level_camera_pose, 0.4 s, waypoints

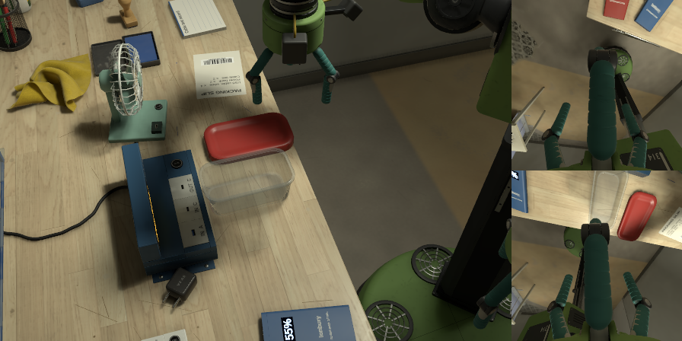R 40 599 664, 0 100 0, -86 0 51, 102. L 278 600 313, 0 100 0, -87 0 50, 102. Camera 1761, -2 76 64, 100 2 0
R510650416500600500414500551102 L570650328500600500413500550102

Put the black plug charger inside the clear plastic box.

R497663401500600500424500565098 L569650328
